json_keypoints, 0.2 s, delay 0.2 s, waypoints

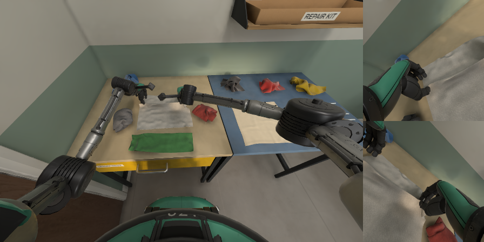R 618 2 832, 20 2 -98, 98 8 20, 0, tips 16 46 121, 21 59 125, 4 56 124, -13 53 122, -28 56 109. L 644 213 828, 8 0 -100, -100 -3 -8, 27, tips 15 -26 124, 21 -68 125, 4 -68 125, -13 -69 122, -28 -71 110. Base. Head 0 46. Camera 128 0 1300, 61 0 -79, 0 -100 0
{"right": {"points": [593.6, -0.6, 950.0, 607.9, 0.9, 830.4, 627.4, 2.5, 834.4], "thumb": [16.4, 45.7, 121.4], "index": [20.9, 59.1, 125.1], "middle": [3.7, 56.1, 124.0], "ring": [-12.8, 53.0, 121.8], "little": [-28.0, 55.6, 109.4]}, "left": {"points": [633.4, 213.0, 947.9, 620.0, 212.5, 826.3, 667.2, 213.8, 830.3], "thumb": [15.0, -25.8, 124.0], "index": [21.3, -68.0, 125.3], "middle": [3.6, -68.4, 125.3], "ring": [-12.7, -68.8, 121.7], "little": [-27.7, -70.8, 109.6]}, "base": [0.0, 0.0, 0.000], "head": [0.000, 0.803]}

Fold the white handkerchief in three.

{"right": {"points": [593.8, 0.1, 949.0, 608.0, 1.7, 829.4, 627.5, 3.3, 833.4], "thumb": [18.3, 65.6, 111.0], "index": [20.0, 42.6, 118.6], "middle": [4.2, 50.9, 121.4], "ring": [-12.8, 53.4, 121.8], "little": [-27.9, 56.4, 109.4]}, "left": {"points": [640.6, 212.9, 947.1, 619.2, 212.4, 825.6, 676.0, 213.4, 828.9], "thumb": [15.0, -21.0, 124.0], "index": [21.3, -72.7, 125.3], "middle": [3.6, -72.6, 125.3], "ring": [-12.7, -73.0, 121.7], "little": [-27.7, -75.5, 109.5]}, "base": [-0.1, 0.0, 0.000]}
